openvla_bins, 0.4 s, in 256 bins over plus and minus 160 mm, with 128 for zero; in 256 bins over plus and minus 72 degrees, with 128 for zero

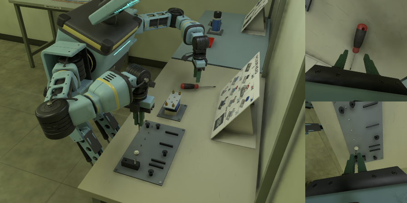R -53 80 1100, -1 82 58, 93 21 -29, 10. L 245 -133 1570, -1 82 57, -10 -57 82, 48. Base. Camera 856, 1 -82 -57

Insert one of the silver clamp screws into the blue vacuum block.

167 93 179 128 128 128 0 128 128 128 128 128 128 112 128 128 128
